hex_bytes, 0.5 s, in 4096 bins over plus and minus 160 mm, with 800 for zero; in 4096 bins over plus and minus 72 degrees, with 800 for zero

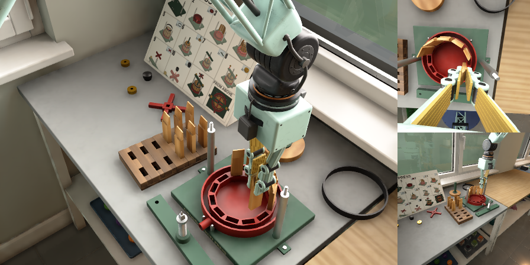R 120 744 597, -2 100 0, 54 1 -84, 10. Base. Camera 906, -1 71 71, 100 1 0

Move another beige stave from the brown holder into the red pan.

86F89B8EC801807799FFF800800800
